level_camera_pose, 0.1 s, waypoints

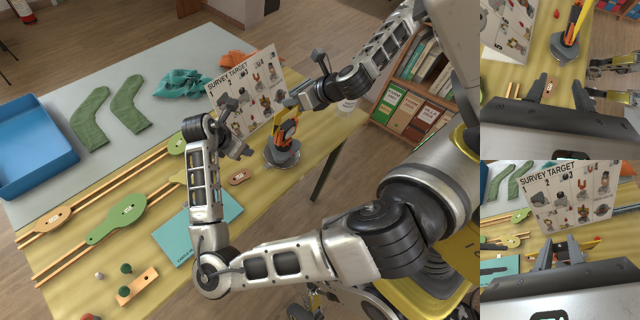R 145 519 591, -50 69 52, 72 0 69, 27. L 8 589 475, 45 79 41, 68 0 -73, 48. Base. Camera 774, 0 81 59, 100 0 0
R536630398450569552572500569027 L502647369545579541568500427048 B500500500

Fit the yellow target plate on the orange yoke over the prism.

R536632398451569553573499568000
